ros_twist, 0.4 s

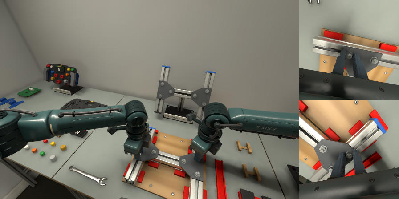R 344 -251 921, 0 0 -100, 49 -87 0, 19. L 396 -27 921, 0 0 -100, 87 -49 0, 19. Base. Camera 115 -16 1382, 79 -15 -59, -18 -98 0

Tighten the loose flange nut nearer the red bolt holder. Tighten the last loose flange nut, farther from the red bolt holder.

right_twist: {linear: {x: 0.000, y: 0.000, z: -0.001}, angular: {x: 0.00, y: -0.01, z: 2.18}}
right_gripper: {position: 0.019}
left_twist: {linear: {x: -0.002, y: 0.001, z: -0.001}, angular: {x: 0.00, y: 0.00, z: 2.17}}
left_gripper: {position: 0.019}
cmd_vel: {linear: {x: 0.000, y: 0.000}, angular: {z: 0.000}}
